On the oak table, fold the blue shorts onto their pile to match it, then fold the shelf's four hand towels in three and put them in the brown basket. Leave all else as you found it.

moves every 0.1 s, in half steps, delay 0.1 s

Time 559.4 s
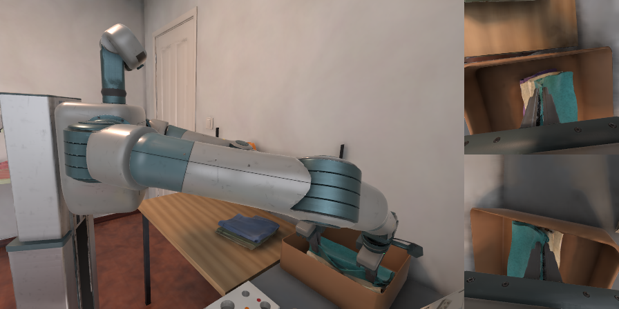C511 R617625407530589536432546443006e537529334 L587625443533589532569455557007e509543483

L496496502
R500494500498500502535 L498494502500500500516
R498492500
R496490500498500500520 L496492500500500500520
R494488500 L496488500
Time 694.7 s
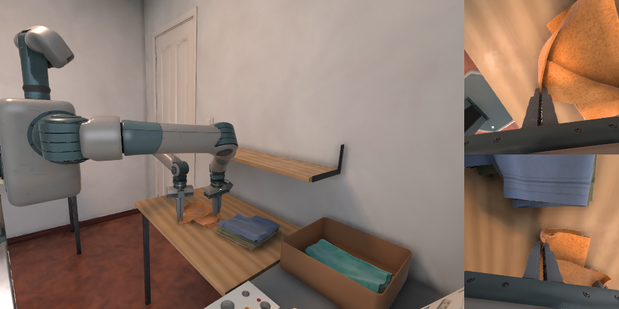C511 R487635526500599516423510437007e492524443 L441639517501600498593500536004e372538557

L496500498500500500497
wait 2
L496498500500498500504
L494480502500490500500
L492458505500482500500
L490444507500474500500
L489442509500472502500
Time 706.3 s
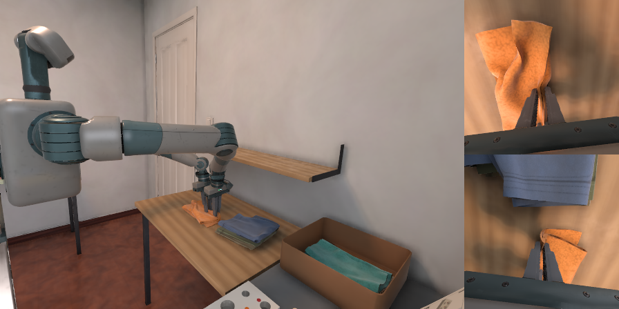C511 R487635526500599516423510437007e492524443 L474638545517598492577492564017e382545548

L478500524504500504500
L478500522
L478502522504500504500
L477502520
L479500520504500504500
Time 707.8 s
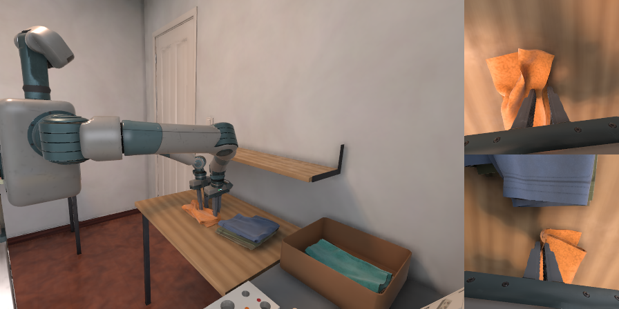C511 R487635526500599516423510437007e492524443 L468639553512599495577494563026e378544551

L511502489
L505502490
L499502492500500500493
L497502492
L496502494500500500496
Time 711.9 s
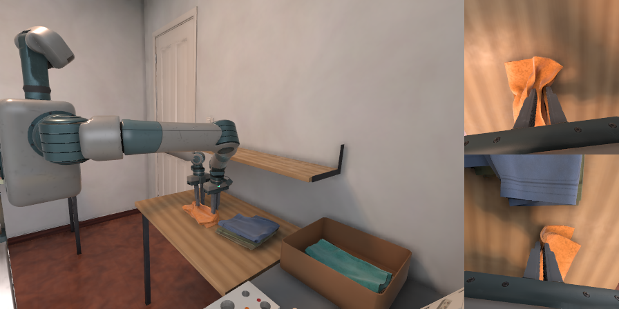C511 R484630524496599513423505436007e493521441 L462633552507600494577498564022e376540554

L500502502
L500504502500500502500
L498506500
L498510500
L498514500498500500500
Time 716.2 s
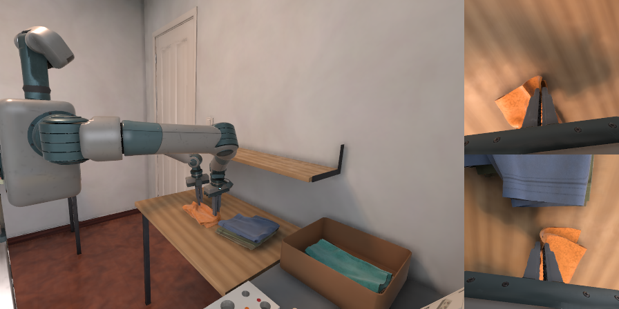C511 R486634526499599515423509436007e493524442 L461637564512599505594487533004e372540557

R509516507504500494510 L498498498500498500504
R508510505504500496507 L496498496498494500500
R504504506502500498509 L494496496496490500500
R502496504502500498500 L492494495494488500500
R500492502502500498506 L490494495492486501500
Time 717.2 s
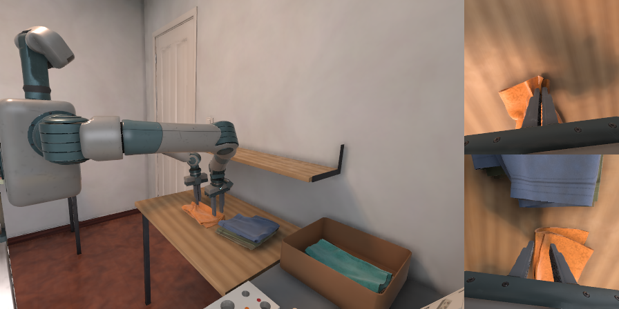C511 R488633528503598519424515437036e492522442 L458636562511599500587490549004e370540559

R468470528 L483496489490480501500
R455474541 L483496491492480501500
R447482546500500502500 L485498493492482501500
R445488548 L490498495494486500500
R447496546500500504500
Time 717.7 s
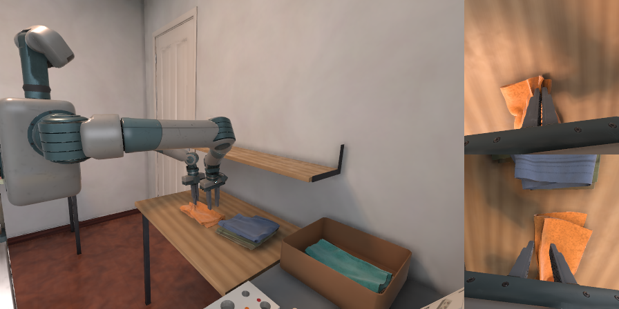C511 R481627535503598520424515437036e489519447 L455635561512599495579494562003e366540561

R449502542498500504500
R453506540496500504500e463522549
R464506529
hold
hold
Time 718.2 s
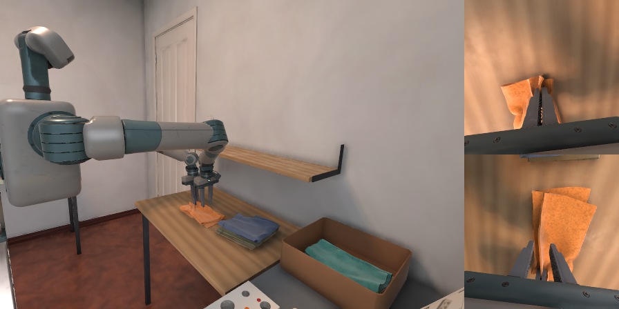C511 R471629544500598518423512437036e483522456 L454636560512599494577495563003e366540561

hold
hold
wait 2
R500498496
hold
hold
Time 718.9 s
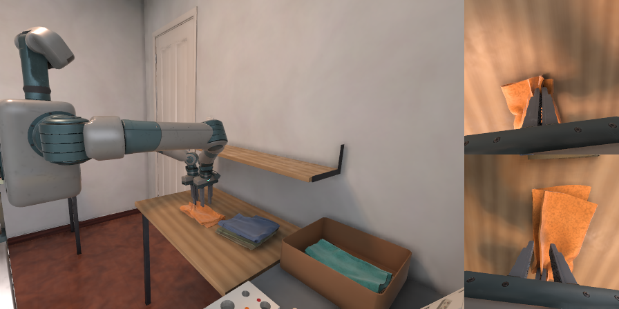C511 R471629544500598518423512437036e483522457 L454636560512599494577495563003e366540561

R500498498
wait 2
R500500498500500500497
R504502500
R506506500
R508508499502500500500
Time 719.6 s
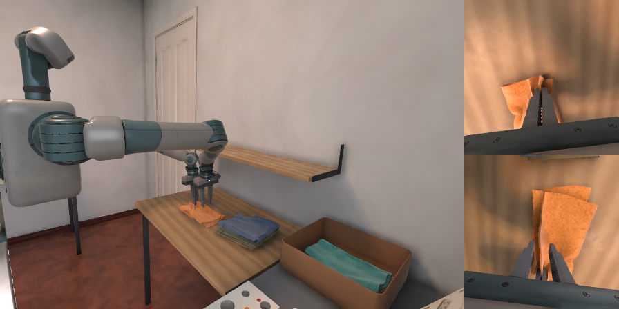C511 R472629544500598518423512437033e483522457 L454635560512599494577495563003e366540561

R506510500
R506510500
R506510498
R506510498
R506510496
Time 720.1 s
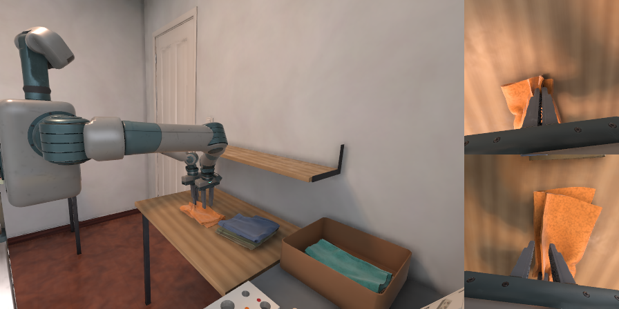C511 R473631544500598519423512437033e483525456 L454636560512599494577495563003e366540561

R504512496
R502512496
R500512494
R500512494
R502512494
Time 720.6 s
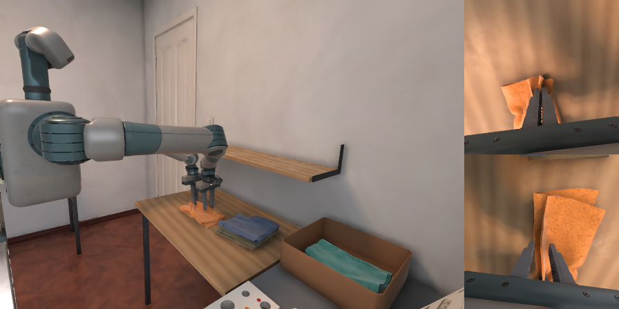C511 R474634544500598519423512437033e483527456 L454636560512599494577495563003e366540561

R502512494
R502510496
hold
hold
R498498498500500500497
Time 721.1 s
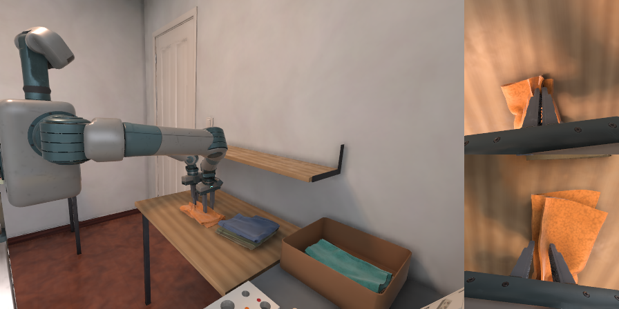C511 R475637543500598519423512437033e483529456 L454636560512599494577495563003e366540561

R498498498500500500509
hold
hold
hold
hold
R498498496500500500497
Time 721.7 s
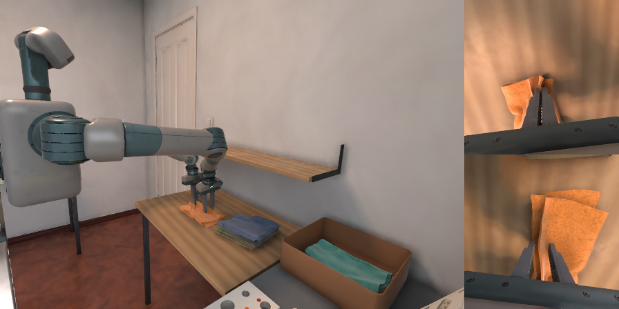C511 R475637543500598519423512437032e483529456 L454636560511599494577495563003e366540561

hold
R498498496500500500497
R498498496
R498500494500500500497
R498500494
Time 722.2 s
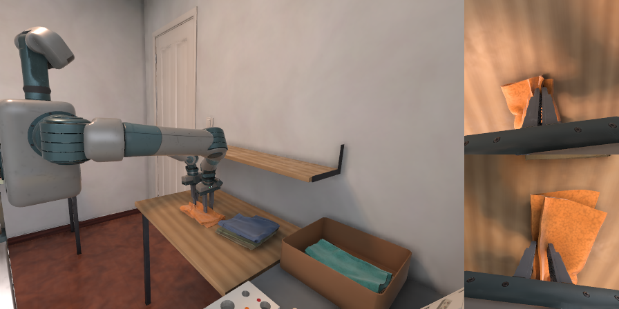C511 R474637543500598519423512437023e483529456 L454636560512599494577495563003e366540561

R498500494500500500497
R498498494
R498498494500500500497
R498498494
R500498494
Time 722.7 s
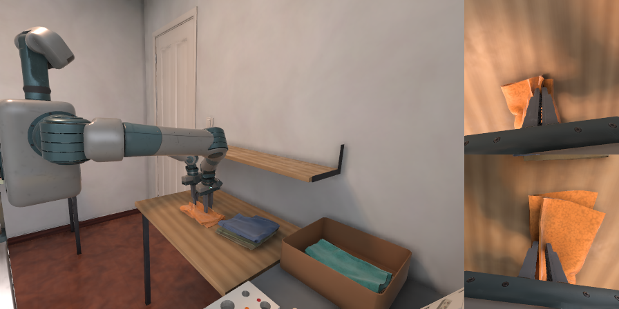C511 R474637542500598519423512437017e484529455 L454636560512599494577495563003e366540561

R499498492e496498506
R499498492500500500497e498500502
R499498492
R503498490
R505498490
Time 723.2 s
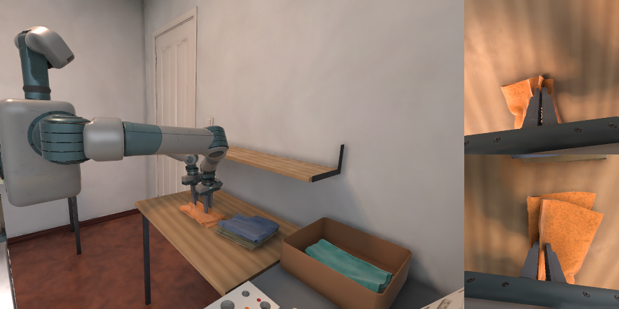C511 R474637540500598519423512437014e484528455 L454636560512599494577495563003e366540561

R507498487
R507498487
R509498487
R509498487
R507498487
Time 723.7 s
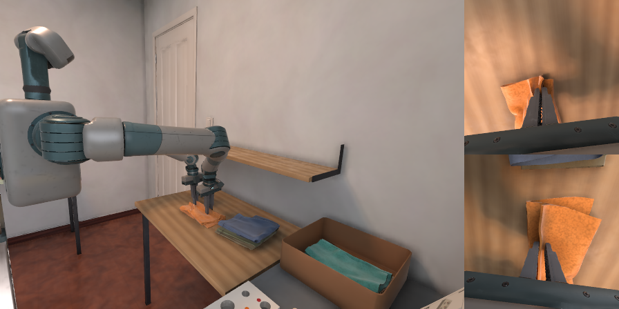C511 R476637538500598519423512437014e485527453 L454636560512599494577495563003e366540561

R505498492
hold
hold
R498498498
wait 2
R502498494500500498500
R505498492
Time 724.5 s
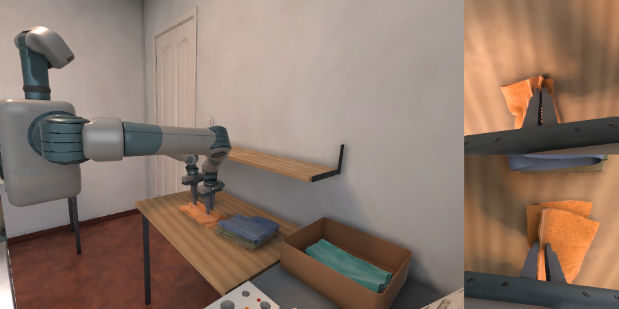C511 R477637537500598519423512437014e486527452 L454636560512599494577495563003e366540561

R507500487
R507500487
R509500485500500498500
R509498485
R509498485498500498500
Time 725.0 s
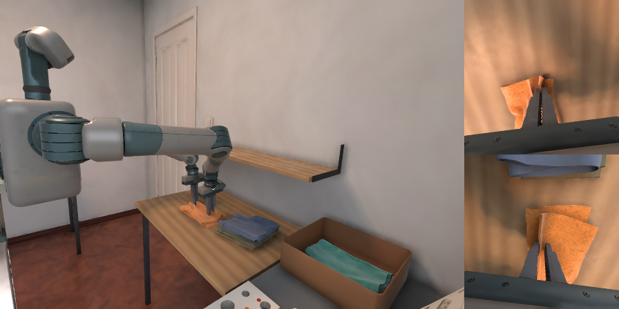C511 R479638535501598519424513437014e487527450 L454636560512599494577495563003e366540561

R509500485
R509500487
R509500487
R509498485500500498500e500496502
R507498485e500496502
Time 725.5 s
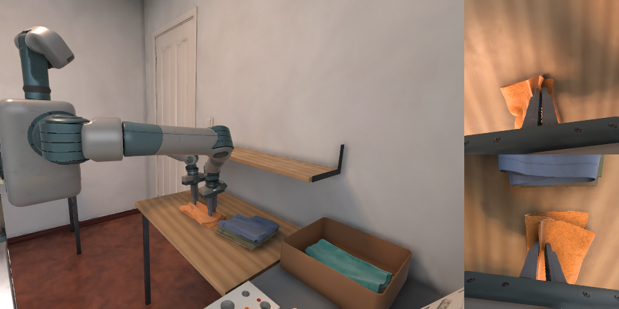C511 R481638533501598518424512437014e489527448 L454636560512599494577495563003e366540561

R509498485e502498498
R509500487498500498500e502508496
R509498487e502504496
R509500487
R509498485
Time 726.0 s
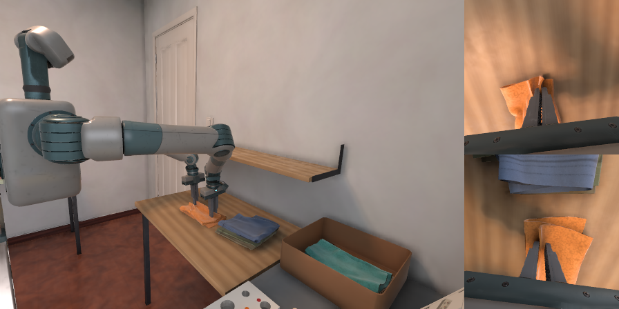C511 R483638530502599517424513437014e489525447 L455636560512599494577495563003e366540561

R509498485
R509498485
R509498487498500498500
R507498489
hold
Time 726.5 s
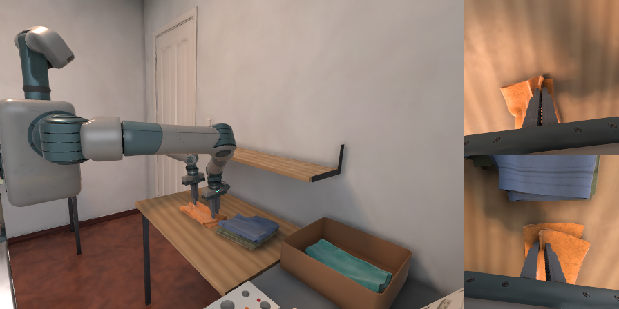C511 R485638527503599516424513437014e491525445 L455635560512599494577495563003e366540561

hold
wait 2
R500500496498502498500
R502502496494502496500
R502504496
R500504498
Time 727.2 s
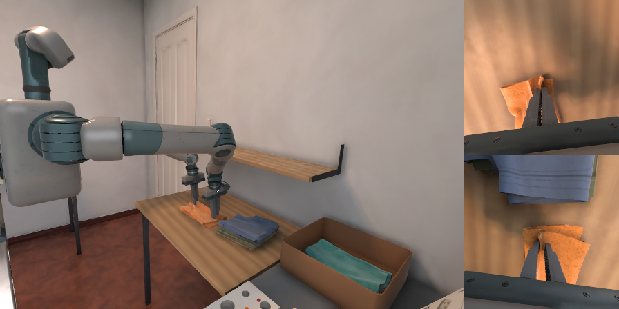C511 R485638527504599514423512437014e490525445 L455635560512599494577495563003e366540561

R500504498
R500504498
R500504498
R498498498
hold
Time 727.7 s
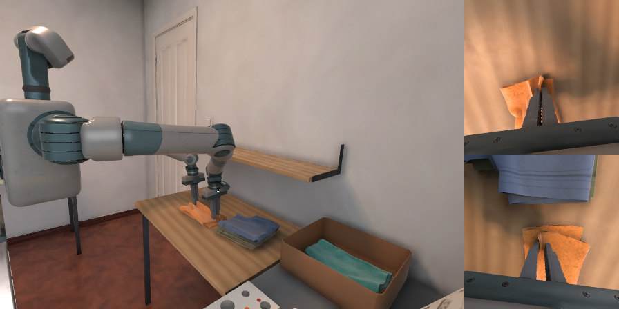C511 R486639527504599513423512437014e490525446 L454635560512599494577495563003e366540561

hold
hold
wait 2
R500502498500500500497
R502502500500500500495
hold
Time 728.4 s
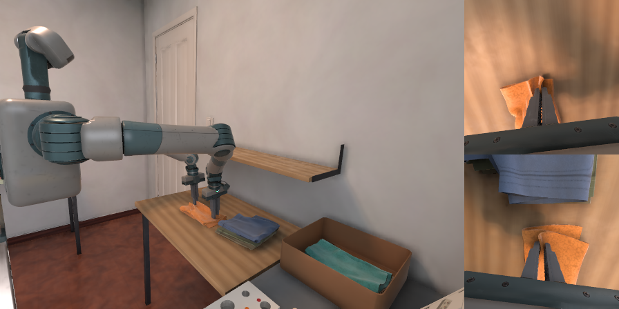C511 R486638527504599513423512437009e490525446 L454635560512599494577495563003e366540561

R502502502500500500497
hold
R502502500498500500497
R502502500
R504502500
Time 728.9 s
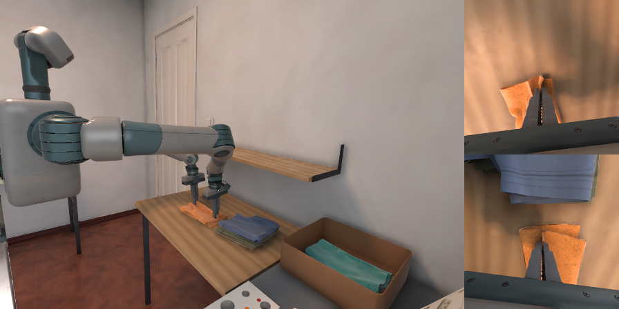C511 R486638527504599513423511437003e490526447 L454635560512599494577495563003e366540561

hold
R502502500
R500504498500500498504
hold
hold
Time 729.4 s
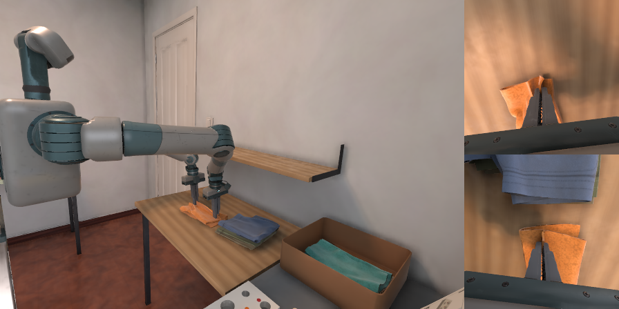C511 R486638528504599512423511437004e489526447 L454635560512599494577495563003e366540561

hold
R500502498500500500500
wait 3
R496492494 L496490496
R491478491502500502500 L494480496502500500500
R489466487 L492470495
R487456485 L492462495504498500500
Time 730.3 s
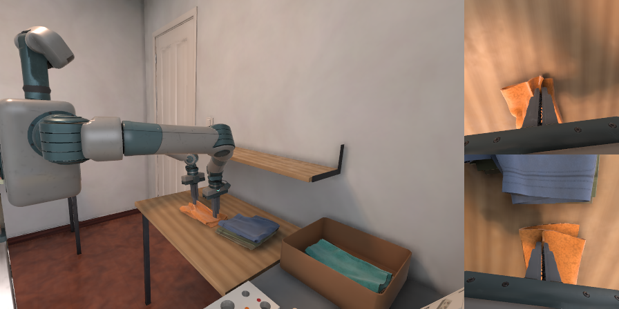C511 R486637527504599513423511437003e490525446 L454634560512599494577495563003e365539562

R485448487 L491456493504498498500
R485444487502500500500e507460485 L492452495506498498500
R485438489504500498500 L489446493506500496500
R487436489504500496500 L492440495508500493500
R487428489504500494500 L492432495507500491500e477456516
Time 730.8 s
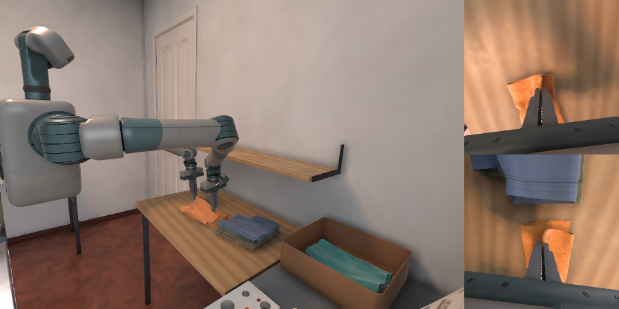C511 R483627525504599515423513437003e492517442 L453626559513599498577491563003e362533564

R487422487504500494500 L491426493507500491500e483452513
R485416487506500494500 L491418493509500491500e481444513
R487418487506500494500 L491418493510500493500
R489440491 L494440494
L496466496
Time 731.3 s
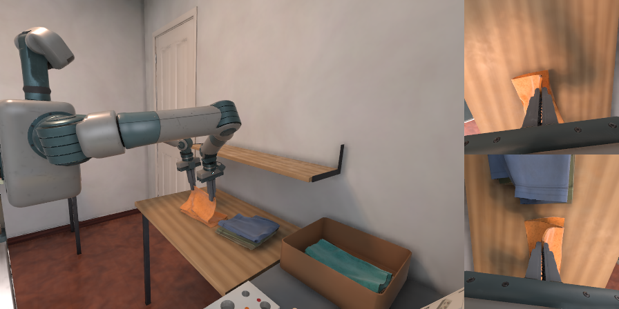C511 R481611523508598519424518438003e493504437 L451611558519598504576482562003e357522568

hold
hold
hold
R498496498
hold
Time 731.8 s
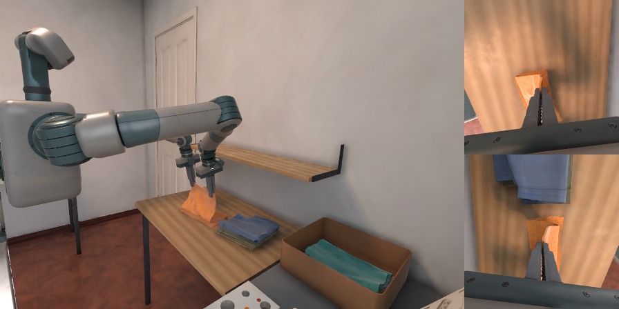C511 R480607522509598519424519438003e493502436 L451607558520598505576482562003e356520568

hold
hold
R500496498 L500498498
R498496498
hold
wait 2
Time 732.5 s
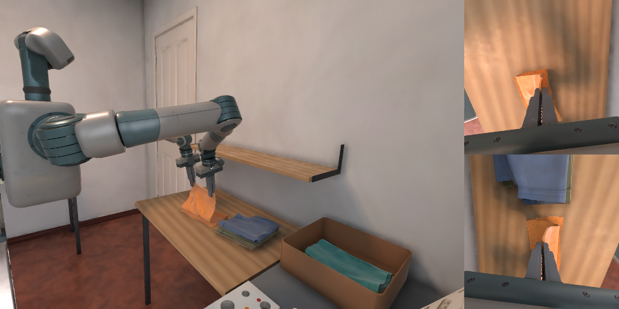C511 R480607522509598519424519438003e493502436 L451606557520598505576481562003e356520568

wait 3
R500466500504500496500e498476496 L500466500504500494500
R502434502507500489500e495454490 L500436502507500489500
R504408504511500487500e493438482 L502410504511500485500
R504402504513500485500 L500404504513498485500
R506402506513500485500 L504404506513498485500
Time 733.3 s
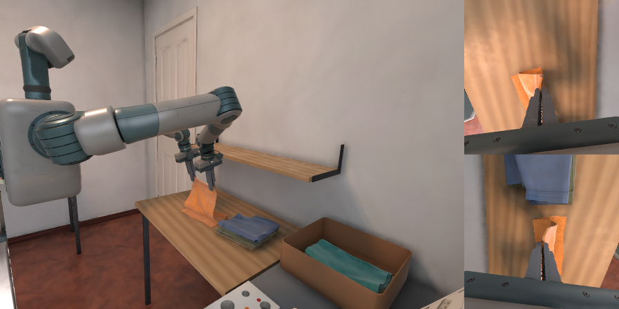C511 R481597523514596523425526439003e493495434 L452597558525596509575474561003e353515569

R509404507511500485500 L507404508513500485500
R511404509509500487500 L509404507511500487500
R513402511509500489500e487450485 L511402511509500489500
R517402515507500491500e487452485 L515402515507500491500
R521402518505500492500e485456489 L521402518505500492500
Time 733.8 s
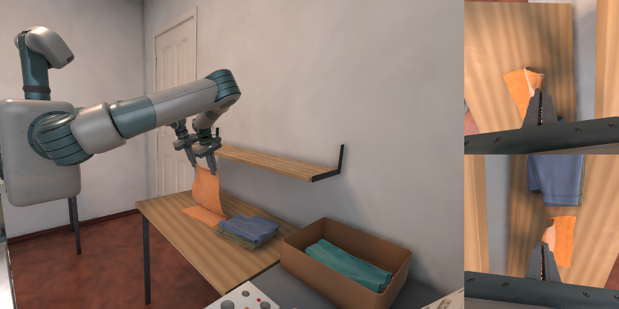C511 R483576525523592531428537441003e491484429 L454576560534592517571463559003e349505570

R526406520505500492500e487466493 L526406522505500492500
R528410522505500492500e488470495 L528410522505500492500
R526416520506500494500e488474497 L526416520506500494500
R521422518e488476499 L521422518
R519428517 L517428517
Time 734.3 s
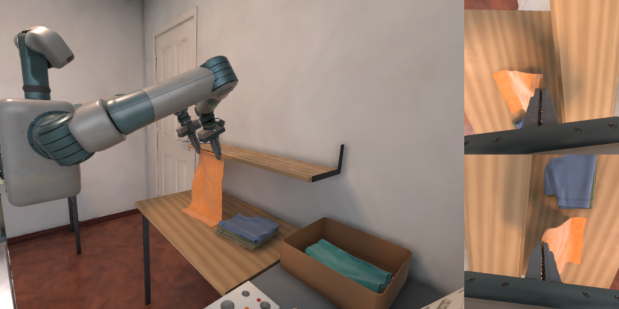C511 R489558529527590534430543443003e488475426 L459558565539590520569457558003e349496568

R517432515502500498500 L517432515502500498500
R517438513 L517438513
R515442513 L515442513
R515446511 L513446511e517478485
R513454511 L511452509
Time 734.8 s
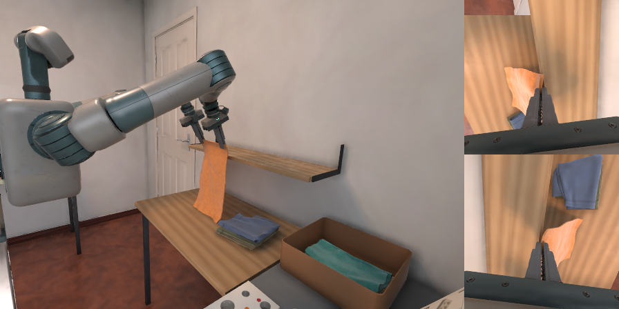C511 R493544533528590535431544443003e486471425 L463544568539590521569456558003e352490565

R508468505 L508466505
hold
hold
R498496500
L498498500
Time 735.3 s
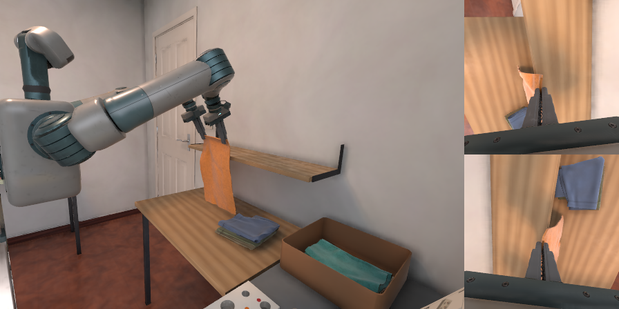C511 R495540534528590535431544443003e485470426 L465539569539590521569456557003e353487563

hold
hold
hold
R498500498
hold
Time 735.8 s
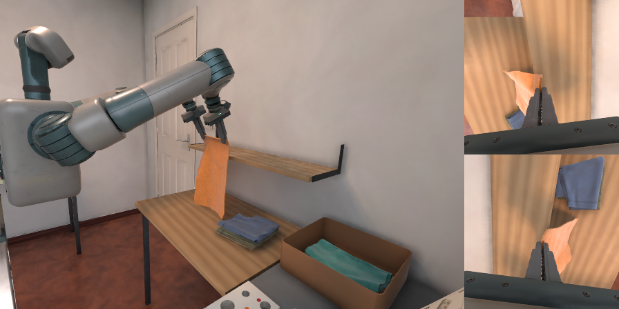C511 R494540534528589535431544443003e485470426 L465540569539590521569456557003e353487563

hold
hold
hold
hold
hold
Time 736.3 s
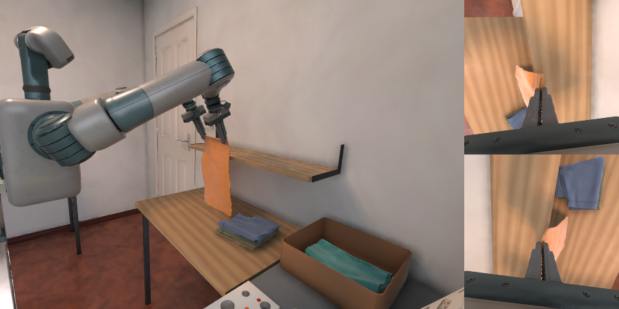C511 R494540534528589535431544443003e485470426 L465540569539590521569456557003e353487563

hold
hold
hold
hold
hold
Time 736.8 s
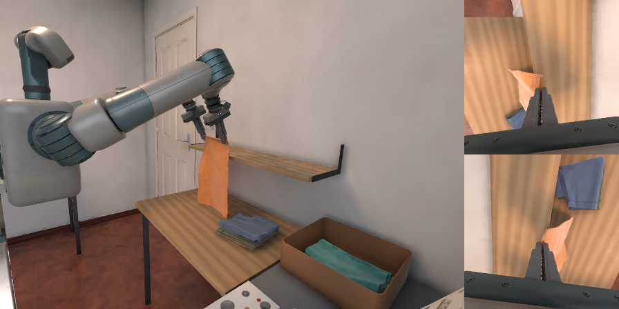C511 R494540534528589535431544443003e485470426 L465540569539590521569456557003e353487563

hold
hold
hold
hold
hold
